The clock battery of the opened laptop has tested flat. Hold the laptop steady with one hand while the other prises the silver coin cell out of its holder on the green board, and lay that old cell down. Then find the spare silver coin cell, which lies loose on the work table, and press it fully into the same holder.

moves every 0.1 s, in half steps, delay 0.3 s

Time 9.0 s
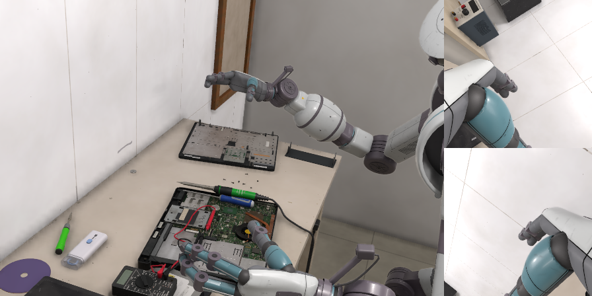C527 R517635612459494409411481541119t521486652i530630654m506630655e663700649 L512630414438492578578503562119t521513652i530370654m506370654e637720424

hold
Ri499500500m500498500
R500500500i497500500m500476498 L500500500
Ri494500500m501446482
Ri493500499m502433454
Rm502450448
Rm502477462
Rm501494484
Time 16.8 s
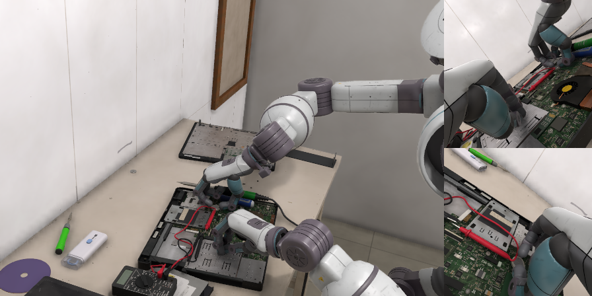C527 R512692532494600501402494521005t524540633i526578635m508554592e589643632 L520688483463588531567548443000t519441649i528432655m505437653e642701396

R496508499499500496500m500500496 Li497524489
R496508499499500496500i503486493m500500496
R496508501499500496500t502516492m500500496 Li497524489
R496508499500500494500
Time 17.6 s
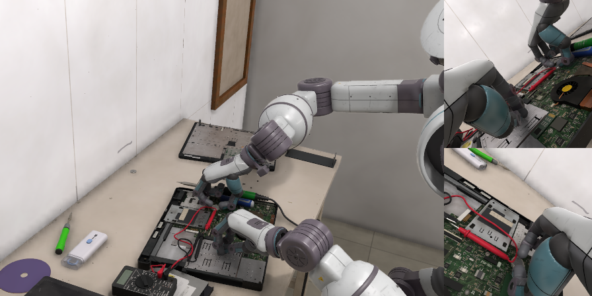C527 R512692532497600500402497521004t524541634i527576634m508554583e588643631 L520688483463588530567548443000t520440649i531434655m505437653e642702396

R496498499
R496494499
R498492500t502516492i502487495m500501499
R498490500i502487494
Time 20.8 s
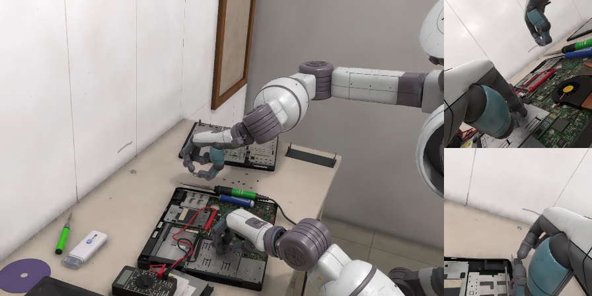C527 R495676549470595497425479563003t524542633i527575635m508555584e587627635 L519688483464588531568547443000t520441649i530433655m506436654e641701396

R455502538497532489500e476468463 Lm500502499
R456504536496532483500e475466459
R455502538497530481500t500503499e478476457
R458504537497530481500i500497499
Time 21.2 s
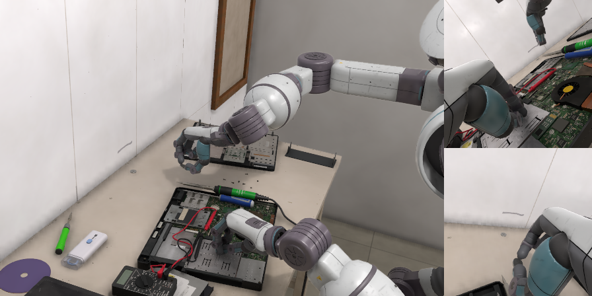C527 R486676558468595501443480580003t524542633i527575635m508555584e583621629 L519688483464588531568547443000t520441650i531432656m506436654e641701396

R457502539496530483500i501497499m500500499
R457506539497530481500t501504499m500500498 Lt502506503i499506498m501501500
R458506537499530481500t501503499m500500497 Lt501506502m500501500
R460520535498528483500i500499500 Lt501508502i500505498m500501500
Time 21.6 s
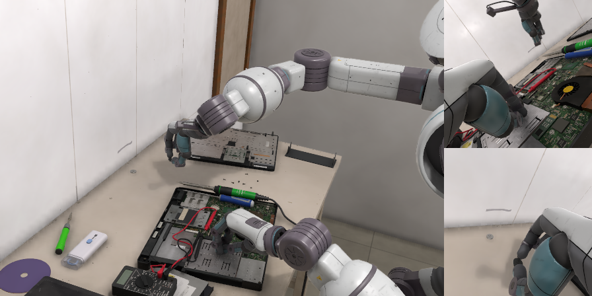C527 R477676566482598503461490592002t523543633i527574635m508555584e578618619 L519688483464588531568547443000t520441650i531432656m505436654e641701396

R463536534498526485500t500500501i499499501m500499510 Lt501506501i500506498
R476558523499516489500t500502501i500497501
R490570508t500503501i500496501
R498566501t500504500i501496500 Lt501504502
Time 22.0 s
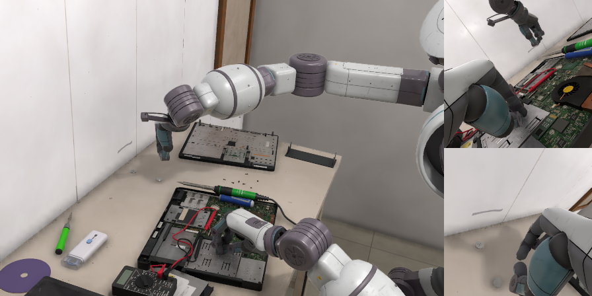C527 R469679575497600503482497598000t524546632i527572634m508555582e573619604 L519688483464588531568547443000t520441649i531433656m505436655e641701396

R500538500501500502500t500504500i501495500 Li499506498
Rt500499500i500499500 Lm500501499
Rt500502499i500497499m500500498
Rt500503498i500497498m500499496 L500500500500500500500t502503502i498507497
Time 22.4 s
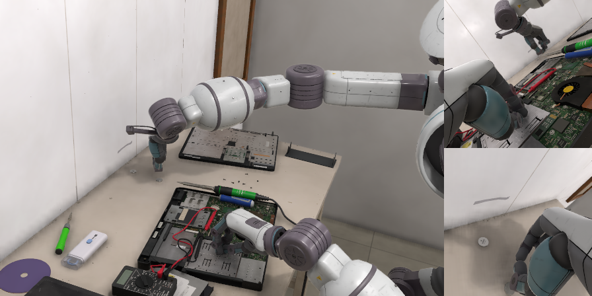C527 R467692577500600502486498599000t524549633i528568635m508554592e572625600 L519688483464588530568547443000t520442649i532433656m505436654e641701396

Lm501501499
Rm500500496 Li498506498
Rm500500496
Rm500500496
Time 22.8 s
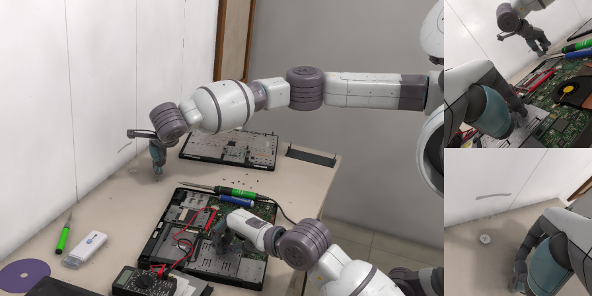C527 R467692576500600503486497599000t524550633i528566635m509553590e572625600 L519688483464588531567547443000t520443650i531434655m505436654e641701396

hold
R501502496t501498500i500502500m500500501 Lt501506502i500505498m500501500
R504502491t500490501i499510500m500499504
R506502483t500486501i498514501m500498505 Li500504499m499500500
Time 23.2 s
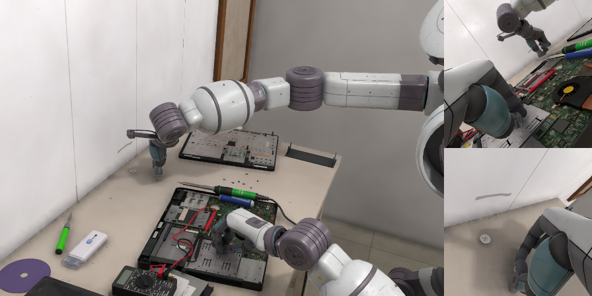C527 R467692576500600503486497599000t524550632i528566635m509553585e572625600 L519688483464588531568547443000t520442650i530433656m506436654e641701396

R509502482m500500503 Lt501506502
R510504478i499506500m500502505 Lt501507501
R510506478 Li500503499
R509508480
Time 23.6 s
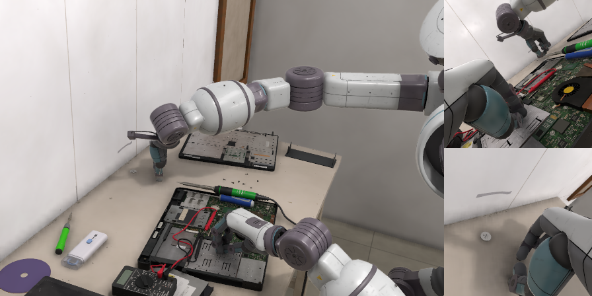C527 R468693574500600503487497599004t524540633i526577635m509552589e572626600 L519688483464588531567547443000t520443650i531433656m505436654e641701396

R508510485
R504512493 Lt500506502
R500512498 Lt501503501i500503499
R500510500
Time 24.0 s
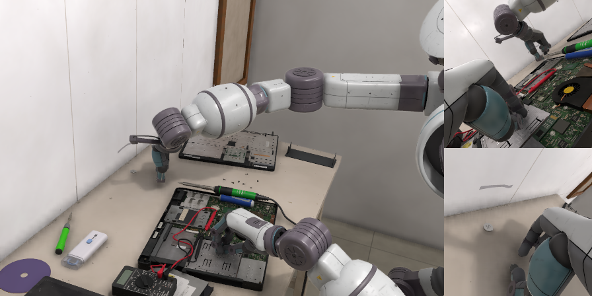C527 R470694570500600503486497599011t524536633i526581635m509554593e572627599 L519688483464588531567547443000t520445649i531434655m505436654e641701396

R500510500 Lt500504501
R500510500 Li500502499
R498510500 Lt500506502i500501500
Lt500506502
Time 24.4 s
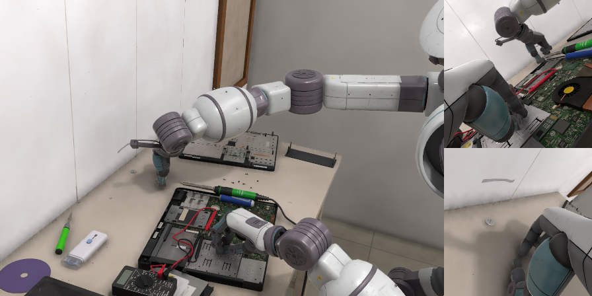C527 R470696569500600503486497599011t524536633i526581635m509554593e572628599 L519688483464588531568547443000t520445649i531434655m505436654e641701396

Ri500500501
Lt500503501i500502499m500501500
R500508502
Lm501501500
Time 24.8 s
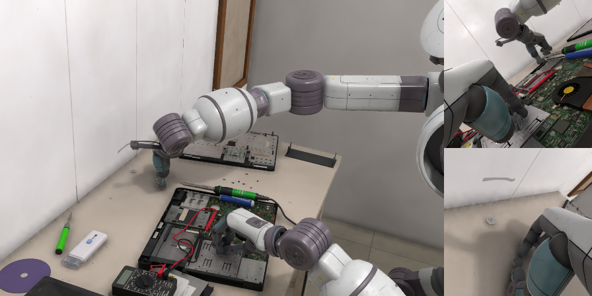C527 R470697569499600503487497599011t524536633i526581635m509554593e572628598 L519688483464588531567547443000t520446649i532434656m505436654e641701396

Rt500502501i500499501
R498506500t500505501i500496501
R498504500t500504500 Lm500501499
Rt500503500i500495500
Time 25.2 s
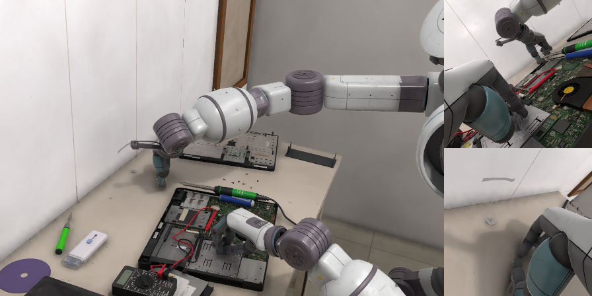C527 R470697569499600503486497599011t524536633i526580635m509554593e572628599 L519688483464588531567547443000t520445649i532435655m505436654e641701396

Rt500502500i500495500
Rt500502500
Rt500502500i500496500
Rt500499500i500499500
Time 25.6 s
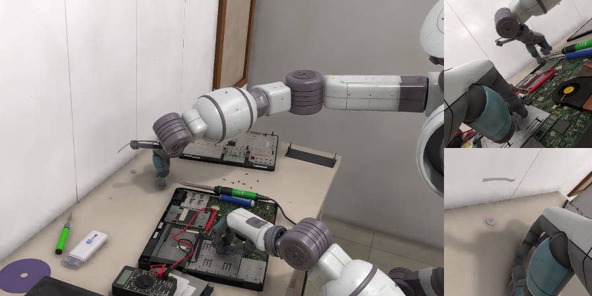C527 R470696569500600503487497599005t524540633i526576635m509554593e572628598 L519688483464588531568547443000t520446649i532435655m505437654e641701396

Rt501501499i501497499m500500497
R500506500t501502498m500499496
Rt501504499i501496499
Rt500504499m500500496
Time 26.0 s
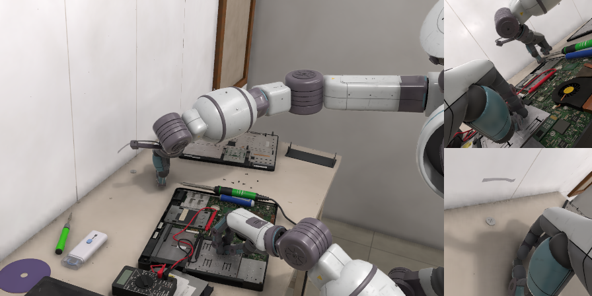C527 R470696569500600503487497599003t524540633i527574635m509554593e572628598 L519688483464588531567547443000t520446649i532435655m505437654e641701396

Rm500500496 Lt500504501
Rm500500496
Rm500500496
hold
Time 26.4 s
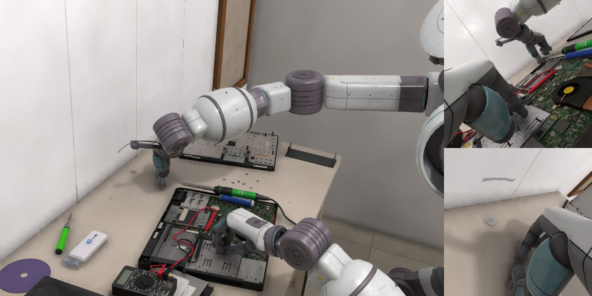C527 R470696569499600503487497599003t524540633i527573635m509554588e572628599 L519688483464588531567547443000t520446649i532435655m505437654e641701396

Rm500501497
hold
hold
R500502500m500501498
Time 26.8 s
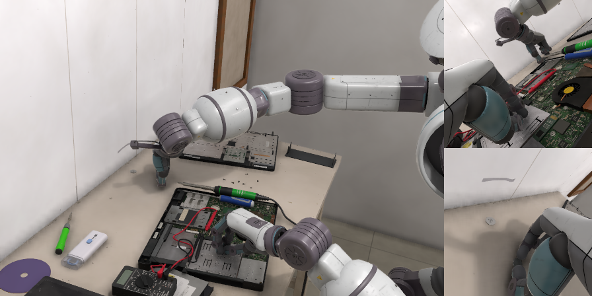C527 R470696569500600503487497599003t524540633i527573635m509554583e572628599 L519688483464588531567547443000t520446649i532435655m505437654e641701396

R500496500
R498490501
R495486503
R490486508
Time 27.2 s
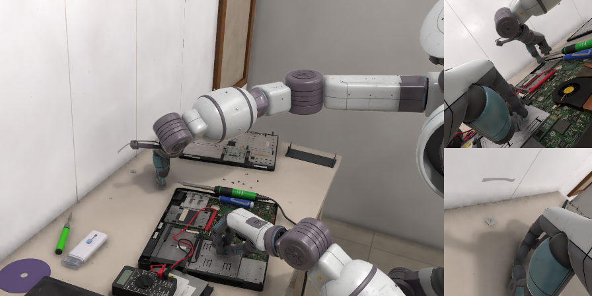C527 R470696569500600503486497599004t524540633i527573635m509555581e572628599 L519688483464588531568547443000t520446649i532435655m505437654e641701396

R487488511
R484494515
R482500516
R482506516
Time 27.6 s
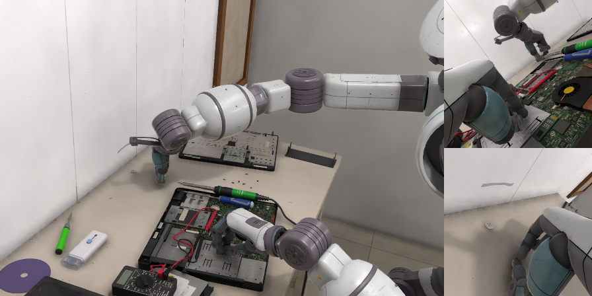C527 R469693570500600503486497599004t524540634i527573636m509555580e572626598 L519688483464588531568547443000t520446649i532435655m505437654e641701396

R483512512
R488514507
R495514503500500500500
R498512501
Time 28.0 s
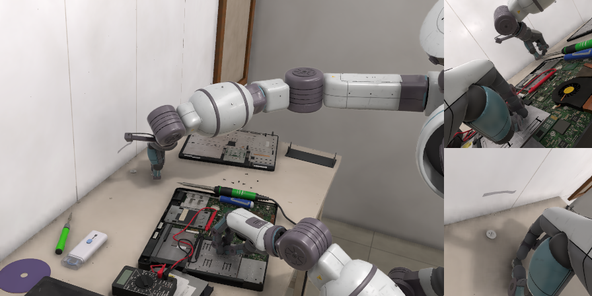C527 R465694574500600502487498599004t524540634i527573636m509555580e571626595 L519688483464588531568547443000t520446649i532435655m505437654e641701396

R500510502
R500506502
hold
hold
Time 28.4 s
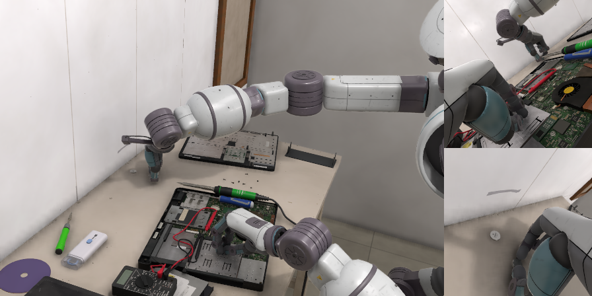C527 R464696574500600502487498599004t524540634i527573635m509555580e571627594 L519688483464588531568547443000t520446649i532435655m505437654e641701396

hold
Lt500503502
hold
hold
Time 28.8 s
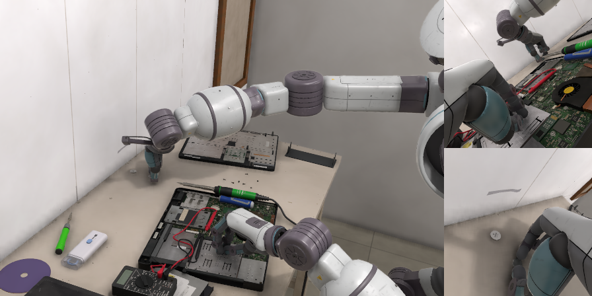C527 R464696574500600502487498599004t524540634i527573635m509555580e571627594 L519688483464588531567547443000t520446649i532435655m505437654e641701396

Lt500503501
hold
hold
hold
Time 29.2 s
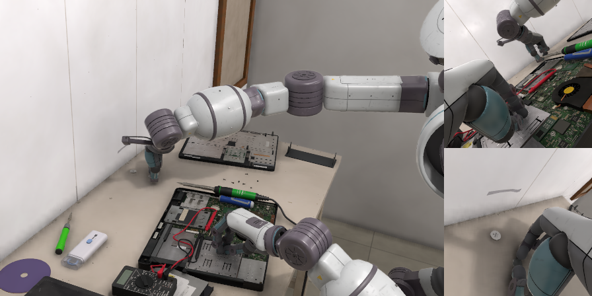C527 R464696574500600502487498599004t524540634i527573635m509555580e571627594 L519688483464588531567547443000t520446649i532435655m505437654e641701396

hold
hold
hold
hold
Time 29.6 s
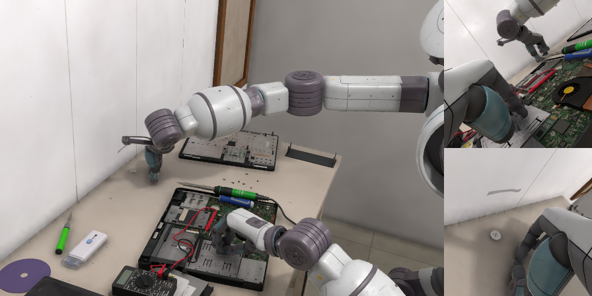C527 R464696574500600502487498599004t524540634i527573635m509555580e571627594 L519688483464588531567547443000t520446649i532435655m505437654e641701396

hold
R500504500t501502499i500498499
R500502500t500501500i500499500
Rt500499500i500501500
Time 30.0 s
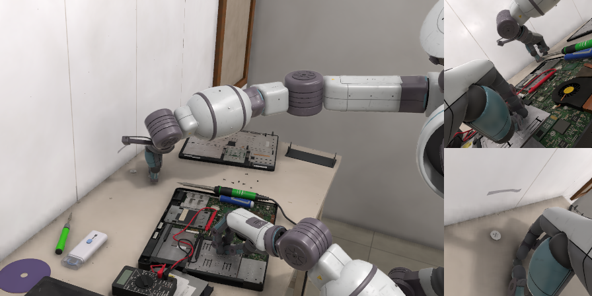C527 R464696574500600502487498599004t524540634i527573635m509555580e571627594 L519688483464588531567547443000t520446649i532435655m505437654e641701396

R500498502
R498486501t500498500i500502500
R493474502500500502500t500497500i499505500m500499503
R480470507499500506500t500495500i499507500m500499507
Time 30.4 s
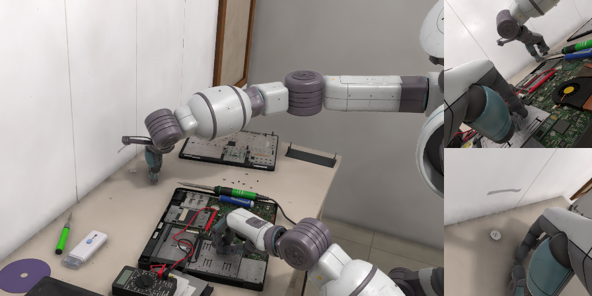C527 R464696574500600502487498599004t524540634i527573635m509555580e571627594 L519688483464588531568547443000t520446649i532435655m505437654e641701396

R465472516498500508500t500497500m500499509
R456480518499500510500t500499500m500500508
R457488516499500510500m500500505
R466492512499500510500m500500503
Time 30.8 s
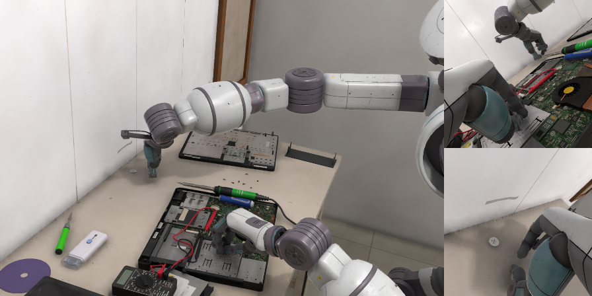C527 R461691576497600502487498599011t524536634i526579635m509554585e570624593 L519688483464588531567547443000t520446649i532435655m505437654e641701396

R477494511m500500502
R486498505501498504500
hold
hold
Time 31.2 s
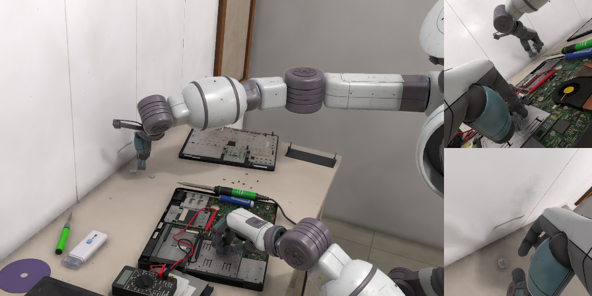C527 R452688579491600501487498599012t524536634i526581635m509554592e570623588 L519688483464588531568547443000t520446649i532435655m505437654e641701396

hold
hold
hold
R502500500
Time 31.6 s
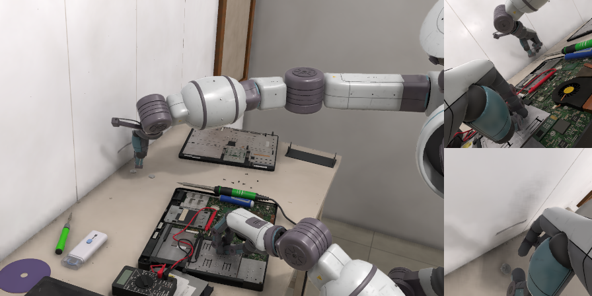C527 R451688579490599501486497599012t524536634i526581635m509554593e570623588 L519688483464588531568547443000t520446649i532435655m505437654e641701396

hold
R500500500
hold
hold
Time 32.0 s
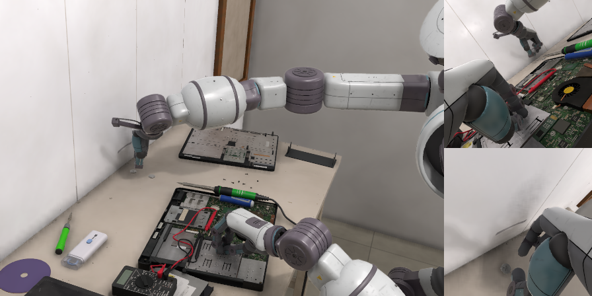C527 R451688579490599501486497599012t524536634i526581635m509554593e570623589 L519688483464588531568547443000t520446649i532435655m505437654e641701396

hold
Li500501500
hold
hold
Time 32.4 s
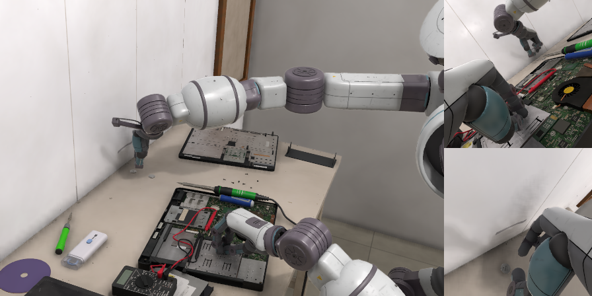C527 R451688579490599501486497599012t524536634i526581635m509554593e570623589 L519688483464588531568547443000t520446649i532435655m505437654e641701396

hold
hold
hold
hold
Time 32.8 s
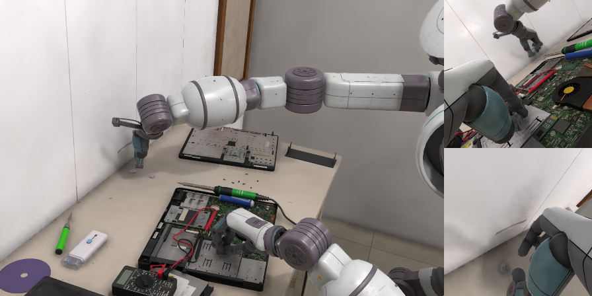C527 R451688579490599501486497599012t524536634i526581635m509554593e570623589 L519688483464588531568547443000t520446649i532434655m505437654e641701396

hold
hold
hold
Li499502499
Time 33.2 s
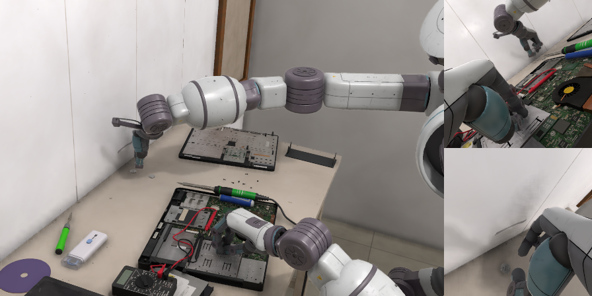C527 R451688579490599501486497599012t524536634i526581635m509554593e570623589 L519688483464588531568547443000t520446649i532435655m505437654e641701396

hold
hold
hold
hold
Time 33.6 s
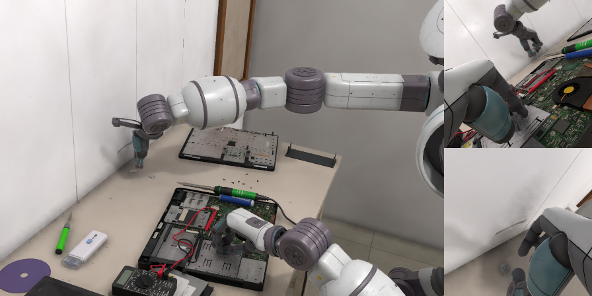C527 R451688579490599501486497599012t524536634i526581635m509554593e570623589 L519688483464588531568547443000t520446649i532435655m505437654e641701396

hold
R496508499
R494516499
R492522498
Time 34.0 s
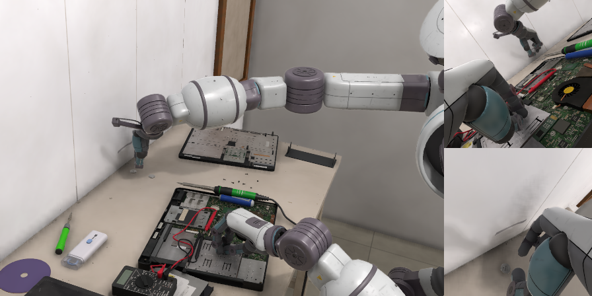C527 R451688579490599501486497599012t524536634i526581635m509554593e570623589 L519688483464588531568547443000t520446649i531435655m505437654e641701396

R489524501
R492524500
R494524499
R496520501 Lt500504501i500501500
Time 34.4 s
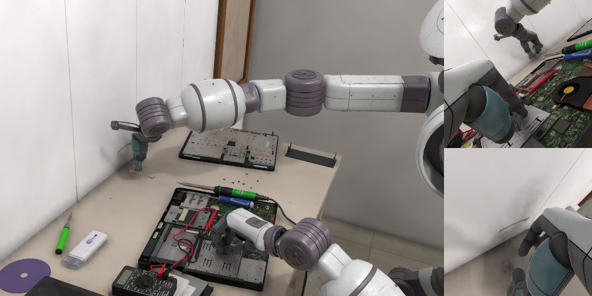C527 R450692579490599501486498599012t524536634i526581635m509554593e569625584 L519688483464588531568547443000t520446649i531435655m505437654e641701396

R498516500
R499510498
R500506500
R500506500
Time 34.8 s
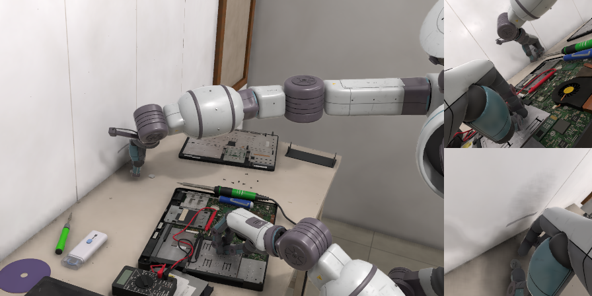C527 R449696579490599501486498599012t524536633i526581635m509554593e569627580 L519688483464588531568547443000t520446649i532434655m505437654e641701396

hold
Lt500503501
Li500502499
hold
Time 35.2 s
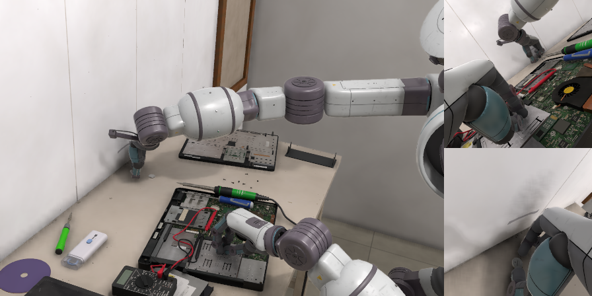C527 R449696579489599501486497599011t524536633i526581635m509554593e569628580 L519688483464588531567547443000t520446649i532435655m505437654e641701396

Ri499499500
hold
Rt500500501i500498500
Rt500504501i500495500
R500504500
Ri500495500
Rt500502500i501495500
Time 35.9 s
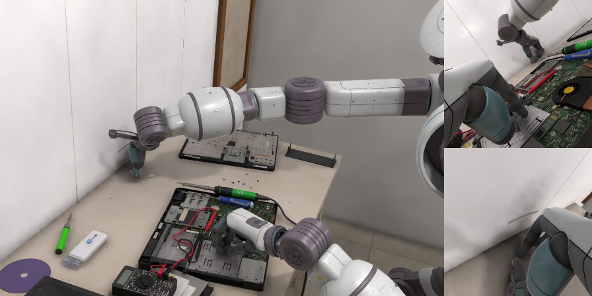C527 R449696579489599501486497599010t524536633i526580635m509554593e569628580 L519688483464588531567547443000t520446649i532435655m505437654e641701396

Rt500502500i501495500
Rt500502500i501495500
Rt500500499i500499499
Rt500502499i500498498m500500496
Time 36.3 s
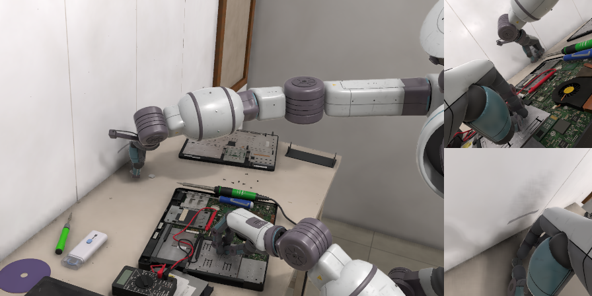C527 R449696579489599501486497599004t524540633i527574636m509554593e569627581 L519688483464588531568547443000t520446649i532435655m505437654e641701396

Ri500498498
Rt500504499i500496499m500500496
Ri501496499m500500496
hold
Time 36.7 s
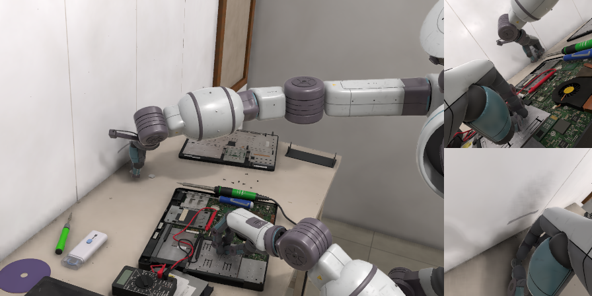C527 R449696579489599501486497599004t524540633i527573635m509554590e569628581 L519688483464588531568547443000t520446649i532435655m505437654e641701396

Rm500500496 Lt500502502
hold
R498504500m500500496
R498500500
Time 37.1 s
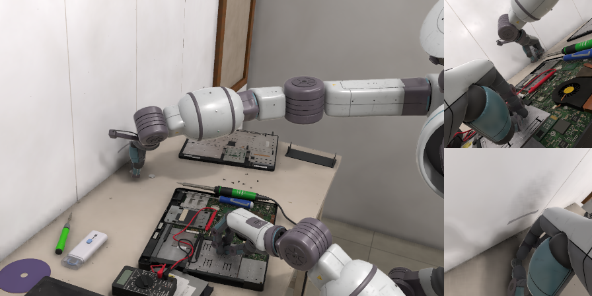C527 R449696579489599501486497599004t524540633i527573635m509554586e569627581 L519688483464588531567547443000t520446649i532435655m505437654e641701396

R500492500 Lt500503501
R500476502t501504499m500501498
R498458501t501503499i500497499m500501500
R500436500m500500502
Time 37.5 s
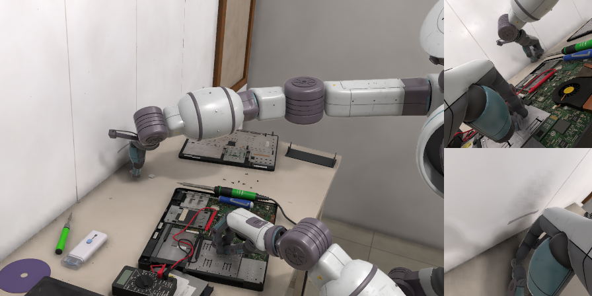C527 R449696579490599501486497599003t524540633i527573636m509554582e569627581 L519688483464588531568547443000t520446649i532435655m505436654e641701396

R503424497
R515436489501492504500m500500503e506472565
R528458478502484509500m500500502
R539474477503480511500
